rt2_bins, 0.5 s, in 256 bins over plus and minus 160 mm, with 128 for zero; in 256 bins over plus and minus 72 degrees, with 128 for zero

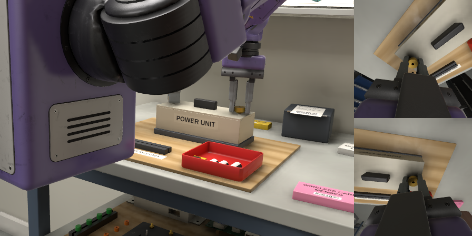R 587 -74 100, 1 0 -100, 41 -91 0, 25. L 566 108 100, 0 0 -100, -74 -67 0, 25. Base. Camera -258 -519 288, 78 58 -23, 61 -79 5

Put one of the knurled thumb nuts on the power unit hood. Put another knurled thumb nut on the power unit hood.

0 128 127 128 128 128 23 197 128 128 128 128 128 23 197 128 128 128
